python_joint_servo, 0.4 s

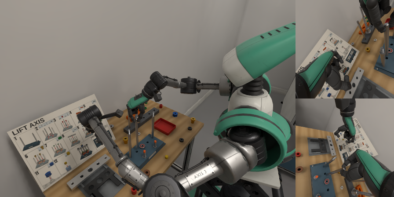R joints 84 4 -62 94 47 -91 42, 493 140 1003, 0 -1 -100, 84 54 -1, 1, tips 15 35 124, 16 56 126, 7 45 63, -10 42 56, -22 42 51. L joints 75 56 -50 84 89 -73 -24, 601 278 964, 0 -1 -100, -71 71 -1, 27, tips 16 -18 106, 16 -76 107, 6 -44 74, -10 -41 66, -21 -39 60. Torso joints 211. Base. Camera 160 678 1498, 39 -77 -51, -89 -46 1
right.servo_j([1.460, 0.075, -1.087, 1.638, 0.822, -1.584, 0.733])
right.gripper.move(0.001)
right.move_thumb(0.015, 0.035, 0.124)
right.move_index(0.016, 0.056, 0.126)
right.move_middle(0.007, 0.045, 0.063)
right.move_ring(-0.010, 0.042, 0.056)
right.move_little(-0.022, 0.042, 0.051)
left.servo_j([1.317, 0.973, -0.880, 1.464, 1.556, -1.275, -0.418])
left.gripper.move(0.027)
left.move_thumb(0.016, -0.018, 0.106)
left.move_index(0.016, -0.076, 0.107)
left.move_middle(0.006, -0.044, 0.074)
left.move_ring(-0.010, -0.041, 0.066)
left.move_little(-0.021, -0.039, 0.060)
torso.move(0.211)
base.move(0.000, 0.000, 0.000)

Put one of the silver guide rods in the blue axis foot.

right.servo_j([1.454, 0.057, -1.099, 1.631, 0.808, -1.578, 0.746])
right.gripper.move(0.000)
right.move_thumb(0.017, 0.051, 0.119)
right.move_index(0.019, 0.040, 0.120)
right.move_middle(0.007, 0.045, 0.062)
right.move_little(-0.021, 0.042, 0.051)
left.gripper.move(0.028)
left.move_thumb(0.016, -0.017, 0.106)
left.move_index(0.016, -0.077, 0.108)
left.move_ring(-0.010, -0.041, 0.065)
